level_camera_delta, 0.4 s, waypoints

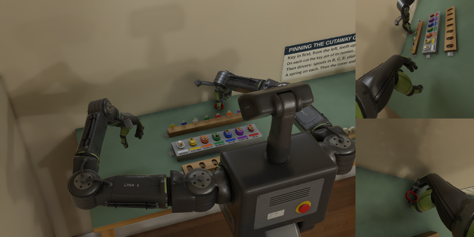R 141 1183 1568, 0 100 -1, 12 1 99, 27, tips 14 23 125, 24 65 126, 7 65 126, -10 40 66, -21 39 60. L -204 1045 1187, 0 100 -1, -61 -1 -79, 50, tips 15 -15 125, 24 -79 125, 6 -80 126, -10 -40 66, -21 -39 59. Base. Camera 1998, -2 63 78, 100 4 0

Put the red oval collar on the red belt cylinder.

R500504500500500500483t502517495i498495498m499495497r500500496l501500496 L500500500500500500499t500499500i500500500r500500499l500500500 B500500500
